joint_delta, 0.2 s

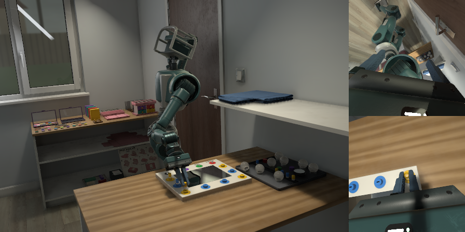R joints -42 18 91 86 -132 62 -9, -74 -768 66, 18 -61 -77, -96 -29 1, 12. L joints 153 -6 76 125 20 104 126, 101 362 418, 14 -57 -81, 84 -37 40, 110. Torso joints 382. Base. Camera -273 -1961 618, 14 97 -21, 99 -15 -6

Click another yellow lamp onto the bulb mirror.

R507502492485496486494488 L500499500501500500500500 B500500500
